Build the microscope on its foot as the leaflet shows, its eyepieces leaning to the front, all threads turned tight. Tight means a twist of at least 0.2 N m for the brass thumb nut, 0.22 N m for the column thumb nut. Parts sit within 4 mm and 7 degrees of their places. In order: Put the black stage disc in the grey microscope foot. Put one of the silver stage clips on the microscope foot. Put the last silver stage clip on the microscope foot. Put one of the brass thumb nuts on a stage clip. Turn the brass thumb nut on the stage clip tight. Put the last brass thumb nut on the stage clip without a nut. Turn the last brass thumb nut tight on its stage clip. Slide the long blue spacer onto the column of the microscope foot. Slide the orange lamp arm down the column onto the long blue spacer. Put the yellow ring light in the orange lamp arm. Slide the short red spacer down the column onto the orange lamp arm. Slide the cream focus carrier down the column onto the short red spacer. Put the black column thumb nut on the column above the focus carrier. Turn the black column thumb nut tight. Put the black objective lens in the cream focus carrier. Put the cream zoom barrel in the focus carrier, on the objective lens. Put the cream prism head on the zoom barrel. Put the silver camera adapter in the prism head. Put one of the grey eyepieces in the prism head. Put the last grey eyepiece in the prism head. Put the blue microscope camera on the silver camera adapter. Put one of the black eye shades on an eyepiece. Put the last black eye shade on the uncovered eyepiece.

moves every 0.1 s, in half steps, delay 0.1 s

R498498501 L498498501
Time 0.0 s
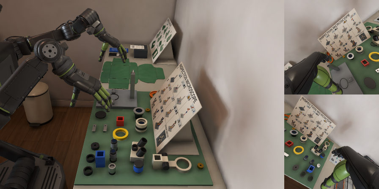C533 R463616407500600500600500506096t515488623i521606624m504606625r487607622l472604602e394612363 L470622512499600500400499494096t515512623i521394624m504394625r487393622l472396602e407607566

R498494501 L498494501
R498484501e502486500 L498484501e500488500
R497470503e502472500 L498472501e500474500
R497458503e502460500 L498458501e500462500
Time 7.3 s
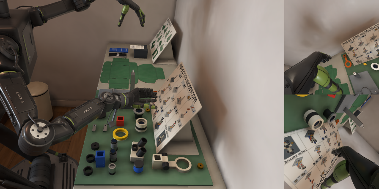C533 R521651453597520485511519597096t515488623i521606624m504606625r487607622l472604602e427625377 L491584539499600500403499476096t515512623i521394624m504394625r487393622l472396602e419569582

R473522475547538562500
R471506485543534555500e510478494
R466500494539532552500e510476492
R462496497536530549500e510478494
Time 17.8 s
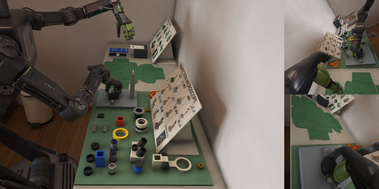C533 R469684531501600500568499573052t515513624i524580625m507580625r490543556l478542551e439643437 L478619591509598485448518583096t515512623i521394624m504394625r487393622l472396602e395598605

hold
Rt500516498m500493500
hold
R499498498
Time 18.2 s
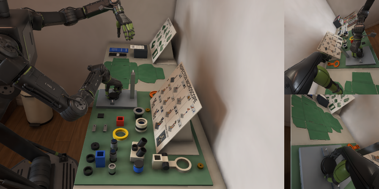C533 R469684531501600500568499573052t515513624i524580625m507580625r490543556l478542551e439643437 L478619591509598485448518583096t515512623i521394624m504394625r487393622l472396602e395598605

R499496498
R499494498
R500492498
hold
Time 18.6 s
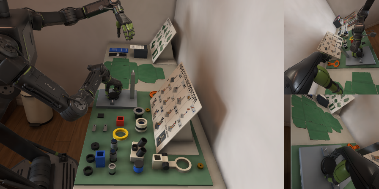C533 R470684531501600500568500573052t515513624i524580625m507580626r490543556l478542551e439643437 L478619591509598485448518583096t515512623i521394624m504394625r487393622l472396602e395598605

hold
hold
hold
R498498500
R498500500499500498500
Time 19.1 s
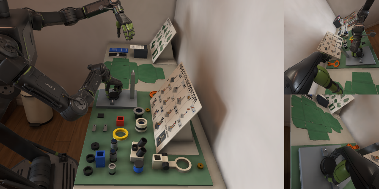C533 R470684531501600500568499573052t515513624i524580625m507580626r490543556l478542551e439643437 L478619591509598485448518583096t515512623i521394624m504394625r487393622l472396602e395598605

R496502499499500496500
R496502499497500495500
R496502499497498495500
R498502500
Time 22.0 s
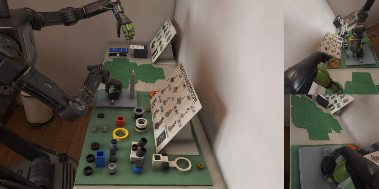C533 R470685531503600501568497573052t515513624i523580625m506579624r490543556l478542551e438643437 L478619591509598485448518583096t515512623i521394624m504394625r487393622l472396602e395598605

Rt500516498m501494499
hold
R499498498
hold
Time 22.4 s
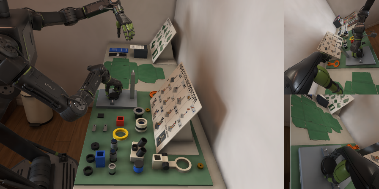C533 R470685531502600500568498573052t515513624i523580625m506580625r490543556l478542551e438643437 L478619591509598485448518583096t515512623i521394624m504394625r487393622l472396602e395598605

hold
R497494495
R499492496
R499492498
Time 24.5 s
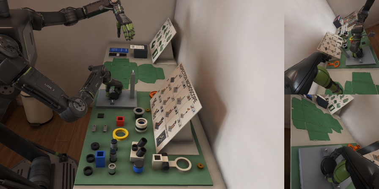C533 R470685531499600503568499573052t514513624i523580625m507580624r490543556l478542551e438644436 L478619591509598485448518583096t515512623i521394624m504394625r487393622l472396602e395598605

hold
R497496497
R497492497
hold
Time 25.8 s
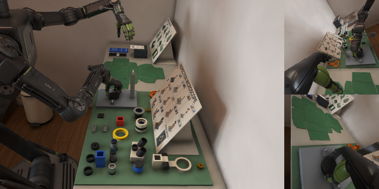C533 R470684531500600502568498573052t515514624i523580625m507580625r490543556l478542551e438643437 L478619591509598485448518583096t515512623i521394624m504394625r487393622l472396602e395598605

R497512495
R497512495498498500500
R500498498500500500500m499493500
R499498498
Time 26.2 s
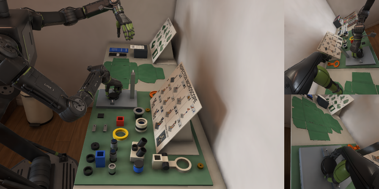C533 R470685531501600502568498573052t515513624i523580625m506580625r490543556l478542551e438644436 L478619591509598485448518583096t515512623i521394624m504394625r487393622l472396602e395598605

R499498498500500502500
hold
hold
hold
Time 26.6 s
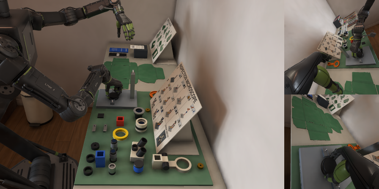C533 R470685531500600502568499574052t515514624i523580625m506580625r490543556l478542551e438644437 L478619591509598485448518583096t515512623i521394624m504394625r487393622l472396602e395598605

R497494495
R497492495
R499494498498500500500
hold
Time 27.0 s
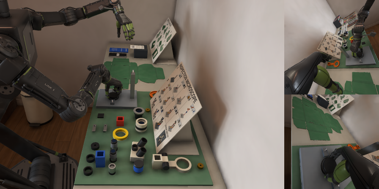C533 R469684531500600501568499573052t515514624i523580625m506580626r490543556l478542551e438643436 L478619591509598485448518583096t515512623i521394624m504394625r487393622l472396602e395598605

R499496498500500500500
hold
R499498498
R499500498500500498500
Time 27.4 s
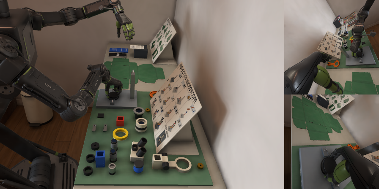C533 R469684531500600501568499573052t515514624i523580625m506580626r490543556l478542551e438643436 L478619591509598485448518583096t515512623i521394624m504394625r487393622l472396602e395598605

R499502498499500496500
R497504497499500496500
R497506497
R499510498
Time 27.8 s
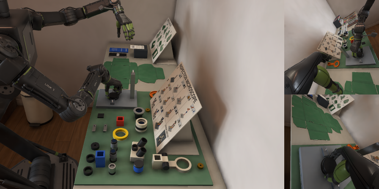C533 R469685531503600501568497574052t515514624i523580625m505580625r490543556l478542551e438644436 L478619591509598485448518583096t515512623i521394624m504394625r487393622l472396602e395598605

R499512498
Rt499515498i500493499m501493499
R497512495
hold
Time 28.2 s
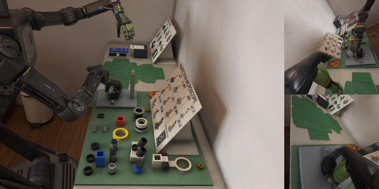C533 R470685531504600502568496573052t515513624i524579625m506579624r490543556l478542551e437644436 L478619591509598485448518583096t515512623i521394624m504394625r487393622l472396602e395598605

R499498498500500500500
hold
hold
R499500496500500502500
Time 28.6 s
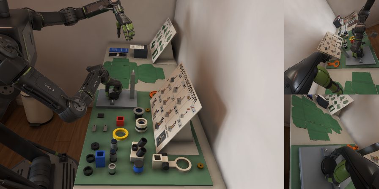C533 R469685531504600501568496573052t514513624i524580625m506580625r490543556l478542551e437644436 L478619591509598485448518583096t515512623i521394624m504394625r487393622l472396602e395598605

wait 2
Rt501513499i499495500m500494500
Rt501505500i500498500m500497500
Rt500499500i500501500m500501500
R499500498498500501500
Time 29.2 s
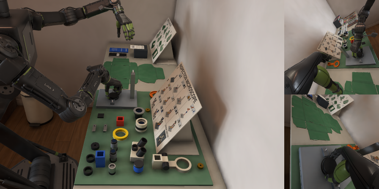C533 R469685531503600501568497573053t514512624i524580625m506580625r490543556l478542551e437644436 L478619591509598485448518583096t515512623i521394624m504394625r487393622l472396602e395598605

Rt500498500i500503500m500503500
R499500498t500497500i500504500m500505500
Rt500497500i500504500
Rt500497500m500503500r500499501l500499501
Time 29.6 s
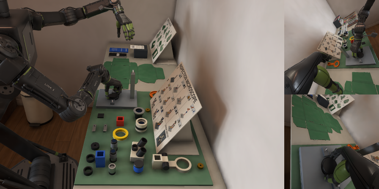C533 R469685531503600500568498573060t514509624i524584625m507585625r490543556l478542551e438644437 L478619591509598485448518583096t515512623i521394624m504394625r487393622l472396602e395598605

Rr500498503l500500502
hold
Rl500500501
Rt501500500r500500502l501497503
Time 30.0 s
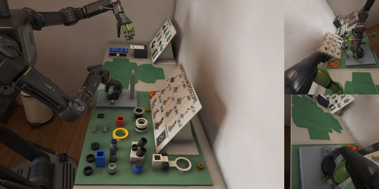C533 R469685531503600500568498573063t514507624i524585625m507586625r490541559l478542553e438644437 L478619591509598485448518583096t515512623i521394624m504394625r487393622l472396602e395598605

Rt501499500i500502500m500501500r500500502l501498504
Rr500501504
R499494496r500500504l500500503
R498472491500502500500r500501503
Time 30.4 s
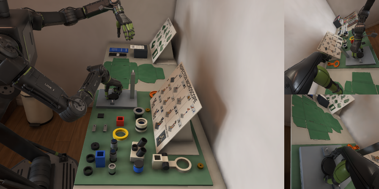C533 R469685531503600500568498574065t515507624i524587625m507586625r490541563l478540557e438644437 L478619591509598485448518583096t515512623i521394624m504394625r487393622l472396602e395598605

R498452483500506500500r500500502l500500502
R497454450498516501500r500500502
R496472413498528501500l501500501
R494484386500536502500r500499501
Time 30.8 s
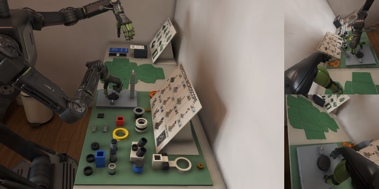C533 R469677521502600499576499565065t515507624i524587625m507586625r490541565l478540559e438644430 L478619591509598485448518583096t515512623i521394624m504394625r487393622l472396602e395598605

R493488373500540502500r500499501e479512413
R493490369500542502500e476506410
R495490370500544500500e471502411
R493492369498544500500e467498412
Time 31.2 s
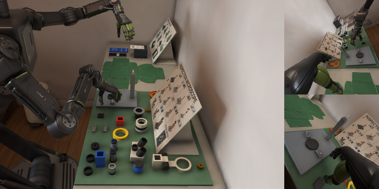C533 R467674490501600500594499535065t515507624i524587625m507586625r490540566l479539559e432646410 L478619591509598485448518583096t515512623i521394624m504394625r487393622l472396602e395598605

R493492371498542501500e465492414
R494496375500540502500e462488417
R496504386500538502500e462484423
R494516419500528502500
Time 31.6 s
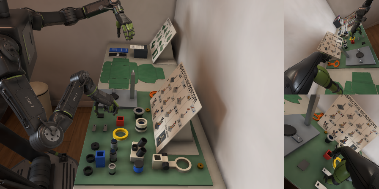C533 R466674468500600500599500510065t515507624i524587625m507586625r490540566l479539559e424643392 L478619591509598485448518583096t515512623i521394624m504394625r487393622l472396602e395598605

R497524452498516500500
R499518479498506500500
hold
hold
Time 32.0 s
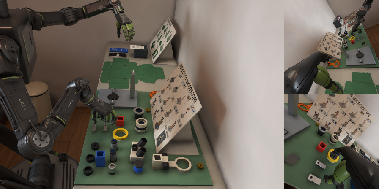C533 R466678461499600499600501503065t515507624i524587625m507586625r490540566l479539559e420643387 L478619591509598485448518583096t515512623i521394624m504394625r487393622l472396602e395598605

hold
hold
Rt500498501i498503501m499495499
Rt500492501i496509501m498479491
Rt501486500i494515500m499461469
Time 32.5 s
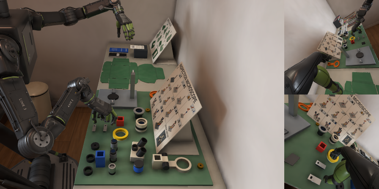C533 R466678461499600499600501503066t515504625i522591626m505579623r490540566l479539559e420643388 L478619591509598485448518583096t515512623i521394624m504394625r487393622l472396602e395598605

Rt501484498i494515497m500464460
Ri495509498m502480461
Rm501494478
hold
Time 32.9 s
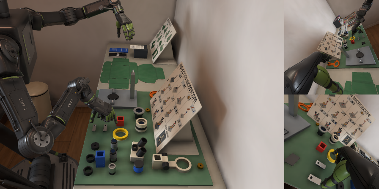C533 R466678461499600499600501503071t515488623i516605624m506544576r490540566l479539559e420643388 L478619591509598485448518583096t515512623i521394624m504394625r487393622l472396602e395598605

Rt500499500m500500497
hold
Rm500500499
hold
Rt500505501i500491501
Rt500512501i500484501
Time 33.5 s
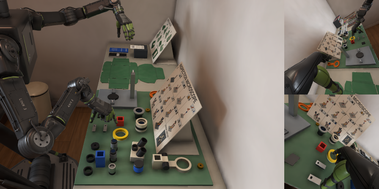C533 R466678461499600499600501503066t515490624i515600625m506544574r490540566l479539559e420643388 L478619591509598485448518583096t515512623i521394624m504394625r487393622l472396602e395598605

Rt500512501i500485501
Rt500513500i500487500
Rt499512500i499487500
Rt499513500i499488500
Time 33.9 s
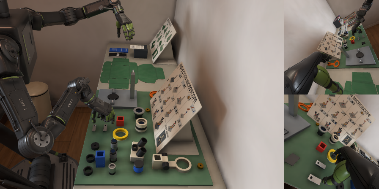C533 R466678461499600499600501503044t515505624i515584625m506544574r490540566l479539559e420643388 L478619591509598485448518583096t515512623i521394624m504394625r487393622l472396602e395598605

Rt500513500i500488500
Rt500511500i500495500
Rt500510500i500495500
Rt500498500i500499500
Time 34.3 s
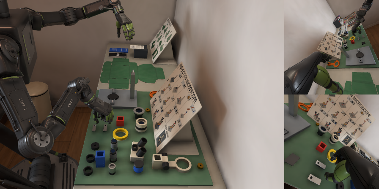C533 R466678461499600499600501503025t515519624i515574625m506543574r490540566l479539559e420643388 L478619591509598485448518583096t515512623i521394624m504394625r487393622l472396602e395598605

Rt501502499i501493499m500500499r500500499
Rt500503500i500497500m500500501r499500500
hold
Rm500500501
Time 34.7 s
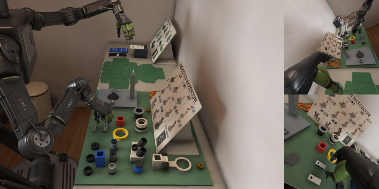C533 R466678461499600499600501503020t515521624i515570625m506543574r490540566l479539559e420643388 L478619591509598485448518583096t515512623i521394624m504394625r487393622l472396602e395598605

Rt500503500i500497500
Rt501508498i501490498m500500497r500501498l500500498
Rt500503499i500497499m500500499r501500500l500499500
Rt500499500i500503500l500500501
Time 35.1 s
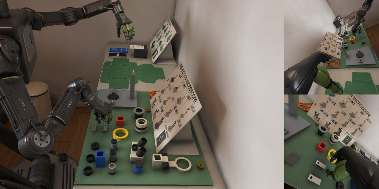C533 R466678461499600499600501503011t516527623i516564624m506543573r490540565l478539558e420643388 L478619591509598485448518583096t515512623i521394624m504394625r487393622l472396602e395598605

R499502498i499506501m500500502r500500501
R500516500
R502532500
R500538500
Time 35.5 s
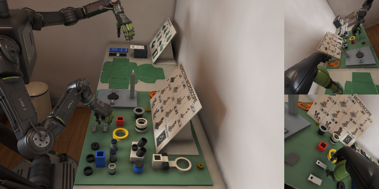C533 R466682462499600499600501503018t515524624i515570625m506543574r490540566l478539560e419643388 L478619591509598485448518583096t515512623i521394624m504394625r487393622l472396602e395598605

R498538500
R498536500
R499530498
R499516498
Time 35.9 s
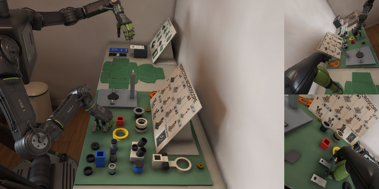C533 R466689462499600499600501503018t515524624i515570625m506543575r490540566l478539560e417645388 L478619591509598485448518583096t515512623i521394624m504394625r487393622l472396602e395598605

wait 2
Rt500504500i500496500
hold
Rt500504500i500496500
Rt500503500i500496500
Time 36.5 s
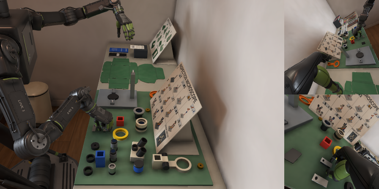C533 R466690462499600499600501503013t515527624i515567625m506543574r490540566l478539560e417645388 L478619591509598485448518583096t515512623i521394624m504394625r487393622l472396602e395598605

Rt500503500i500496500
R499500498t500503500i500495500
Rt500503500i500495500
Rt500503500i501495500
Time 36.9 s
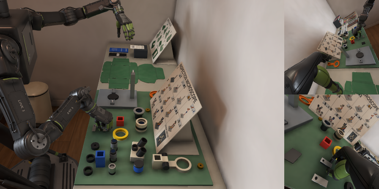C533 R466690462499600499600501503007t515531624i515561625m506543575r490540566l478539560e416645388 L478619591509598485448518583096t515512623i521394624m504394625r487393622l472396602e395598605

Rt500503500i501495500
Rt500501500i501497499
Rt500506498i501493497m500500498r500500498l501500498
R498498500t501512496i502488495m500500497r500500497
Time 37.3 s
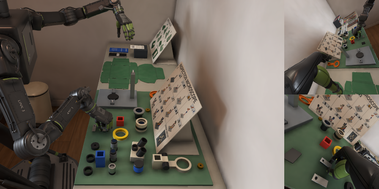C533 R466690462499600499600501503005t515531624i516559625m506543574r490540566l479539560e416645388 L478619591509598485448518583096t515512623i521394624m504394625r487393622l472396602e395598605

Rt501514495i501488495l501500497
Ri502488496m500500497r500500497
Rm500500497r500500497l501500497
Rm500500497
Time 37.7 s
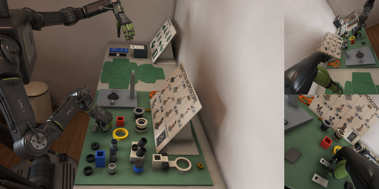C533 R466690462499600499600501503003t515533623i516559625m506543570r490540562l479540556e416645388 L478619591509598485448518583096t515512623i521394624m504394625r487393622l472396602e395598605

Rt502512497m500500497r500500497l500500498
R499494498i501487495m500500497l500500498
R499472498
R500450502m500500497r500501497l500501498
